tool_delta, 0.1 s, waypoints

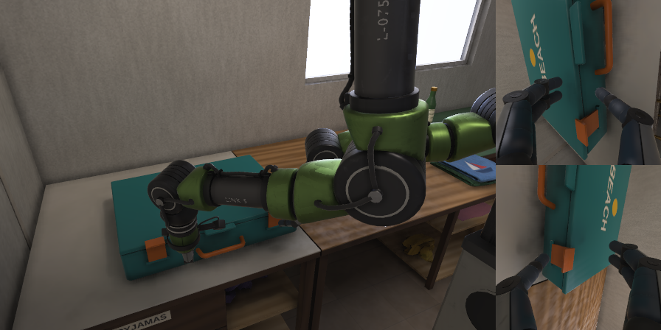R 63 483 709, -53 62 57, -42 -78 46, 90, tips 0 -53 146, 12 53 147, -12 54 147. L -144 508 620, -8 68 73, 8 74 -67, 49, tips 0 35 146, 12 -32 146, -12 -32 147. Base. Camera 620, 0 46 89, 100 1 0

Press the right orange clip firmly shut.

R503502498503500500508t500495500i500505500m500504500 L498498495498500500510t500505500i500493500m500493500 B500500500
